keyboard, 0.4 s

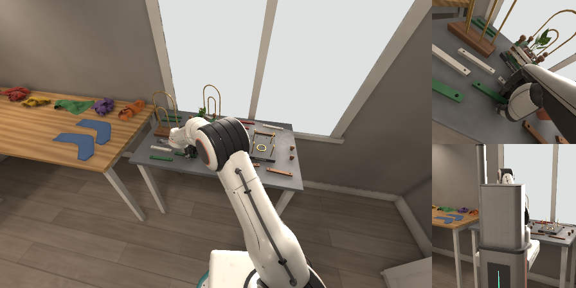R -154 770 687, 1 100 -1, 20 0 98, 24, tips 21 44 176, 30 89 178, 6 89 178, -18 90 173, -39 94 155. Base. Camera 791, 0 70 71, 100 0 0

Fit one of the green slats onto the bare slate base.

> x24 thumb 3 22 -5 index 1 -12 -4 middle 0 -12 -6
